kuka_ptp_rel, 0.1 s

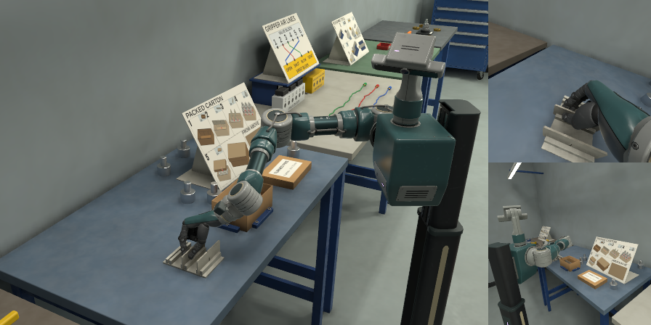R joints 91 -1 -106 75 -137 72 -54, 656 177 45, 29 30 -91, 87 -47 13, 1, tips 15 37 125, 24 53 126, 6 53 126, -10 40 66, -21 39 59. Torso joints 665. Base. Camera 522 1349 878, -1 -90 -43, -100 1 0

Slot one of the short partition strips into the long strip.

PTP_REL {A1 0.26, A2 0.00, A3 0.14, A4 0.05, A5 0.26, A6 0.12, A7 -0.16}
GRIP(0.0)
SET_thumb({thumb_x 0.4, thumb_y 5.7, thumb_z -2.0})
SET_index({index_x -0.7, index_y -2.6, index_z -1.0})
SET_middle({middle_x 0.0, middle_y -2.5, middle_z -1.8})
SET_ring({ring_x 0.0, ring_y 0.0, ring_z -1.5})
SET_little({little_x 0.5, little_y -0.1, little_z -2.1})
